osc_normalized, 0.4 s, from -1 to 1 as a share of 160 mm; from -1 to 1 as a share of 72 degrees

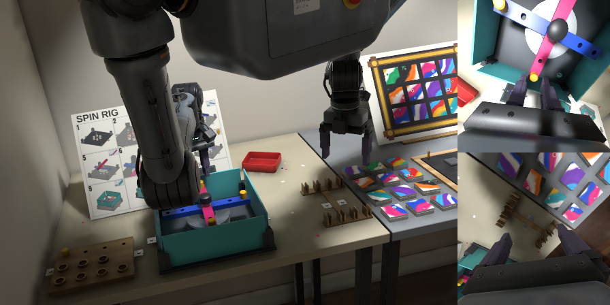R 124 -300 130, 0 0 -100, -94 -33 0, 94. L 375 -15 108, 0 0 -100, 23 97 0, 30. Base. Camera -539 500 645, 75 -51 -42, -60 -79 -11

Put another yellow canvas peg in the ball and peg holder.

[0.000, 0.000, 0.000, 0.000, 0.000, 0.000, -1.00, 0.001, -0.001, -0.094, 0.000, 0.000, 0.000, 0.35, 0.000, 0.000, 0.000]
